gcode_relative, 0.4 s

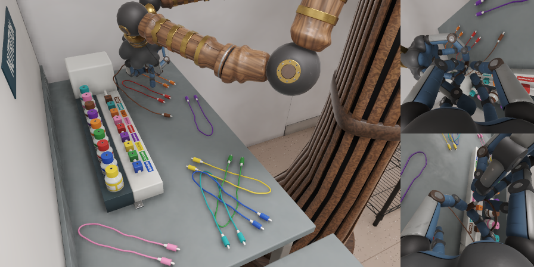R 641 71 1038, -19 74 -64, 97 25 0, 6, tips 0 -13 161, 130 -1 171, -1 13 160, -126 0 173. L 633 100 1083, 22 -61 -77, -85 27 -45, 28, tips 0 24 179, 24 0 179, 0 -23 179, -24 0 179. Base. Camera 219 988 1562, 19 -75 -63, -97 -24 1

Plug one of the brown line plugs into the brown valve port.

T1 G91 G1 X-0.7 Y0.8 Z-0.6 A0.0 B0.0 C0.0 S0.0
T2 G91 G1 X0.0 Y0.0 Z0.0 A0.0 B0.0 C0.0 S29.2
